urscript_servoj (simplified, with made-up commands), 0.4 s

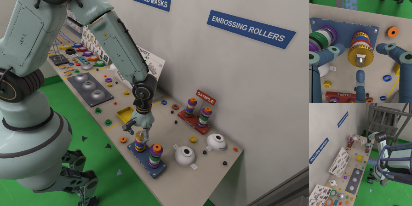R joints 47 25 115 9 35 -122, 288 -329 130, 0 -1 -100, 38 93 -1, 65, tips 0 -40 147, 35 20 147, -34 20 146. Torso joints 288. Base. Camera -3 -640 678, 57 51 -65, 73 -67 11
servoj([0.8260, 0.4333, 2.0051, 0.1490, 0.6163, -2.1274])
rq_move(139)
set_thumb([0.000, -0.040, 0.147])
set_index([0.035, 0.020, 0.147])
set_middle([-0.034, 0.020, 0.146])
set_torso([0.288])
set_base([0.000, 0.000, 0.0000])

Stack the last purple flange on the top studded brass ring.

servoj([0.7961, 0.3447, 2.0194, 0.1310, 0.6866, -2.0859])
set_thumb([0.000, -0.041, 0.147])
set_index([0.034, 0.020, 0.147])
set_middle([-0.035, 0.021, 0.147])
